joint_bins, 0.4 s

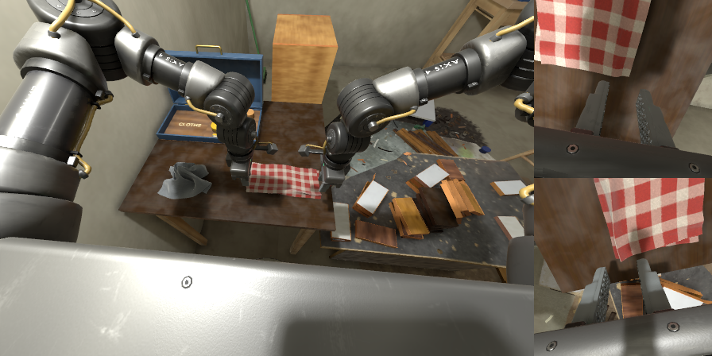R joints 108 18 -122 123 -59 1 -79, 424 -149 85, 1 0 -100, 100 -1 1, 31. L joints 103 13 -114 119 -65 1 102, 426 101 84, 0 -1 -100, -100 2 0, 31. Torso joints 705. Head 5 58. Camera 118 6 586, 53 5 -85, 9 -100 0

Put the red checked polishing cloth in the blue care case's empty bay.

128 128 128 129 128 128 129 72 129 128 128 129 128 128 129 72 131 128 128
